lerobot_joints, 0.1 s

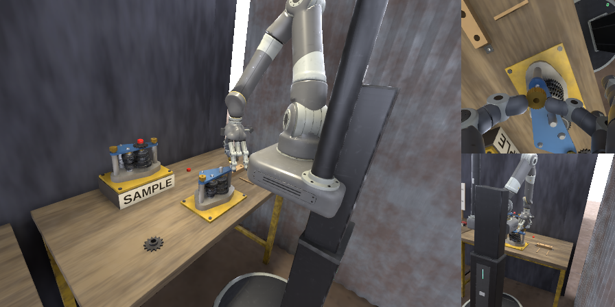R joints 51 21 43 141 -41 32 -142, 390 -67 196, 0 -1 -100, -90 44 0, 21, tips 0 -25 158, 30 98 175, 0 19 160, -30 95 177. Torso joints 872. Base. Camera -159 665 589, 56 -74 -37, -77 -63 9
{"j1.pos": 51.1, "j2.pos": 21.1, "j3.pos": 42.6, "j4.pos": 140.8, "j5.pos": -41.0, "j6.pos": 31.5, "j7.pos": -142.1, "grip.pos": 14, "thumb_x.pos": 0.0, "thumb_y.pos": -25.4, "thumb_z.pos": 158.5, "index_x.pos": 30.3, "index_y.pos": 98.1, "index_z.pos": 175.3, "middle_x.pos": 0.0, "middle_y.pos": 19.1, "middle_z.pos": 160.3, "ring_x.pos": -30.3, "ring_y.pos": 94.6, "ring_z.pos": 176.5, "t1.pos": 871.7, "forward.pos": 0.0, "left.pos": 0.0, "turn_left.pos": 0.0}

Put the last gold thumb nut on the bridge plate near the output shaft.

{"j1.pos": 51.6, "j2.pos": 21.3, "j3.pos": 42.9, "j4.pos": 140.7, "j5.pos": -40.6, "j6.pos": 31.5, "j7.pos": -142.7, "grip.pos": 4, "thumb_x.pos": 0.0, "thumb_y.pos": -19.8, "thumb_z.pos": 155.9, "index_x.pos": 30.3, "index_y.pos": 98.6, "index_z.pos": 175.2, "middle_x.pos": 0.0, "middle_y.pos": 11.1, "middle_z.pos": 156.7, "ring_x.pos": -30.3, "ring_y.pos": 94.6, "ring_z.pos": 176.6, "t1.pos": 871.8, "forward.pos": 0.0, "left.pos": 0.0, "turn_left.pos": 0.0}
